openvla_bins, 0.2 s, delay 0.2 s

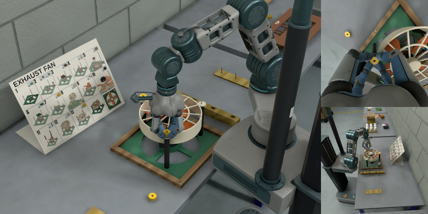R 20 76 1594, 1 78 62, 67 -47 58, 19, tips 0 -19 157, 19 0 157, 0 20 157, -19 0 157. Base. Camera 2024, 0 -78 -63

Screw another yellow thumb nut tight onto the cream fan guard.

128 128 128 127 58 72 57 128 122 128 134 128 128 128 133 128 122 128 128 128 128 128
